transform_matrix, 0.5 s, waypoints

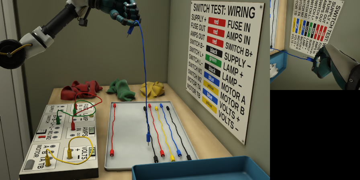R 658 -498 420, 7 -89 -45, 100 8 0, 0, tips 16 38 106, 19 52 108, 7 45 62, -10 43 56, -22 42 51. Base. Camera 172 -1266 503, 51 80 -31, 85 -53 0
matrix: -0.040 0.997 0.073 0.658 0.447 0.083 -0.890 -0.498 -0.893 -0.003 -0.449 0.420; gripper: 0.000; thumb: 0.016 0.038 0.106; index: 0.019 0.052 0.108; middle: 0.007 0.045 0.062; ring: -0.010 0.043 0.056; little: -0.022 0.042 0.051
base: 0.000 0.000 0.000

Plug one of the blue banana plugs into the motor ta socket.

matrix: -0.018 1.000 0.025 0.483 0.461 0.030 -0.887 -0.517 -0.887 -0.005 -0.461 0.348; thumb: 0.019 0.049 0.100; index: 0.021 0.041 0.101; middle: 0.007 0.045 0.063; ring: -0.011 0.043 0.055; little: -0.021 0.041 0.051
